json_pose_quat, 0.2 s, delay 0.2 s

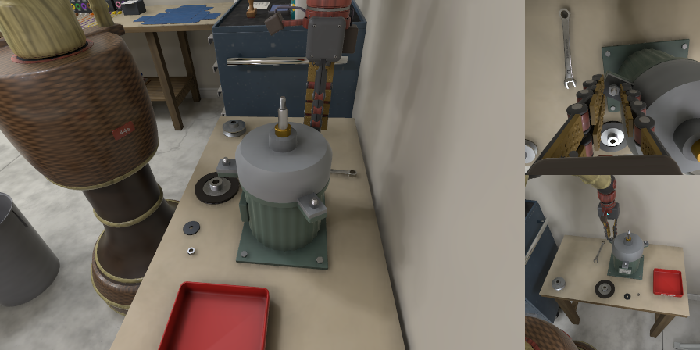R 696 115 910, 0 -8 -100, 40 -91 8, 20. Camera 881 -316 1191, -45 60 -66, 83 55 -6
{"arm": {"position": [0.696, 0.115, 0.910], "rotation": [0.040, 0.978, 0.206, -0.007], "gripper": 0.020}}

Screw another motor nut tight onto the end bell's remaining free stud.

{"arm": {"position": [0.696, 0.112, 0.901], "rotation": [0.033, 0.817, 0.574, -0.026], "gripper": 0.010}}
